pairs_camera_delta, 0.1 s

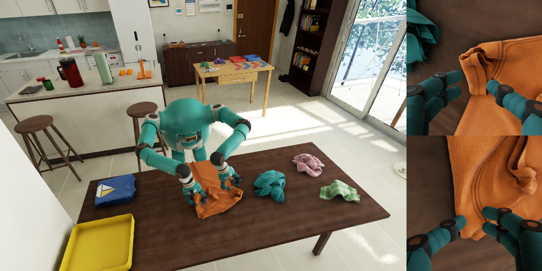R -24 352 1087, 30 80 52, 93 -36 1, 20, tips 0 -19 145, 12 18 146, -12 18 146. L 163 275 1140, 41 70 59, -80 58 -14, 32, tips 0 25 145, 12 -24 146, -12 -24 146. Base. Camera 959, -5 -82 -58

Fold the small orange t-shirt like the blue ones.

R: position x=+0 y=+1 z=+1 rotation rx=+0.0 ry=-0.6 rz=+0.9 grip=+1 thumb thumb_x=+0 thumb_y=+0 thumb_z=+0 index index_x=+0 index_y=+1 index_z=+0 middle middle_x=+0 middle_y=+0 middle_z=+0 | L: position x=+0 y=+1 z=+1 rotation rx=-0.3 ry=-1.7 rz=+0.7 grip=+1 thumb thumb_x=+0 thumb_y=+0 thumb_z=+0 index index_x=+0 index_y=+0 index_z=+0 middle middle_x=+0 middle_y=+0 middle_z=+0 | base forward=+0 left=+0 turn_left=+0.0
